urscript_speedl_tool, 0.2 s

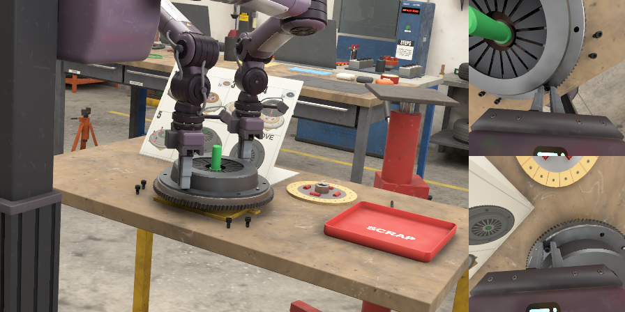R 59 423 1619, 0 100 0, 32 0 -95, 14. L -73 424 1416, 0 100 0, 32 0 -95, 12. Base. Camera 1296, 2 24 97, 100 -9 0

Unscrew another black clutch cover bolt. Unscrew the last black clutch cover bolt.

speedl(in_tool([0.000, 0.000, -0.002, 0.01, -0.01, -0.32]), a=5) # right
rq_move(254) # right
speedl(in_tool([0.000, 0.003, 0.002, -0.01, 0.01, -0.29]), a=5) # left
rq_move(255) # left
set_base([0.000, 0.000, 0.00])
